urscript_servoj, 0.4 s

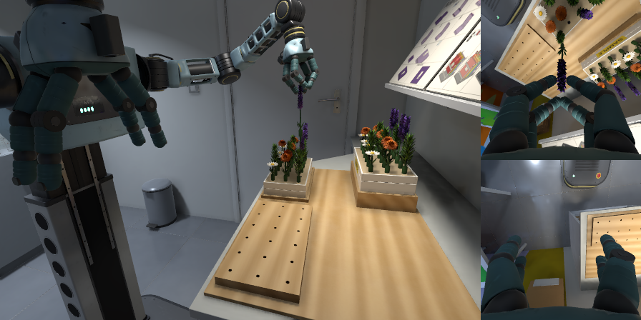R joints 138 55 -124 108 -64 89 135, 438 -251 346, 0 0 -100, 0 100 0, 112, tips 19 -66 131, 19 66 131, -19 66 131, -19 -66 131. L joints 87 62 -60 86 92 -100 -105, 534 348 372, 23 -19 -95, 64 77 0, 13, tips 19 15 130, 19 -14 130, -19 -6 128, -19 5 128. Torso joints 730. Base. Camera 685 -422 413, -41 85 -32, 91 42 -6
servoj([2.4018, 0.9573, -2.1646, 1.8780, -1.1128, 1.5589, 2.3495]) # right
rq_move(0) # right
set_thumb([0.019, -0.066, 0.131]) # right
set_index([0.019, 0.066, 0.131]) # right
set_middle([-0.019, 0.066, 0.131]) # right
set_ring([-0.019, -0.066, 0.131]) # right
servoj([1.5171, 1.0905, -1.0399, 1.5048, 1.5992, -1.7536, -1.8395]) # left
rq_move(226) # left
set_thumb([0.019, 0.015, 0.130]) # left
set_index([0.019, -0.014, 0.130]) # left
set_middle([-0.019, -0.006, 0.128]) # left
set_ring([-0.019, 0.005, 0.128]) # left
set_torso([0.730])
set_base([0.000, 0.000, 0.0000])

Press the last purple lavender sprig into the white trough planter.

servoj([2.4013, 0.9563, -2.1648, 1.8769, -1.1132, 1.5589, 2.3492]) # right
servoj([1.3266, 1.2341, -1.0607, 1.5474, 1.5968, -1.5660, -1.9638]) # left
rq_move(255) # left
set_thumb([0.019, 0.005, 0.126]) # left
set_index([0.019, 0.004, 0.123]) # left
set_middle([-0.019, 0.005, 0.123]) # left
set_ring([-0.019, -0.005, 0.123]) # left
set_base([0.000, 0.000, 0.0001])
